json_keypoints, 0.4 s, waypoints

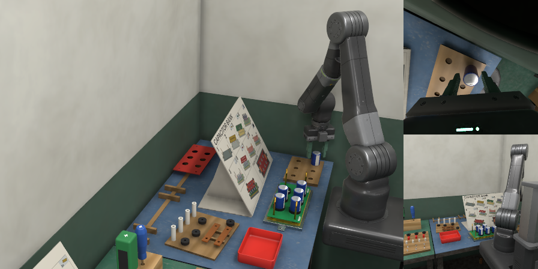R 257 -315 835, 0 0 -100, -87 -50 0, 50. Base. Camera 108 1512 1766, 29 -85 -43, -94 -33 2
{"arm": {"points": [256.9, -315.0, 955.1, 287.2, -297.3, 835.1, 226.0, -332.3, 835.2]}, "base": [0.0, 0.0, 0.000]}

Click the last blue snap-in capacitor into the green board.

{"arm": {"points": [256.8, -314.8, 955.0, 269.8, -307.1, 835.0, 243.3, -322.2, 835.0]}, "base": [0.1, -0.1, 0.000]}
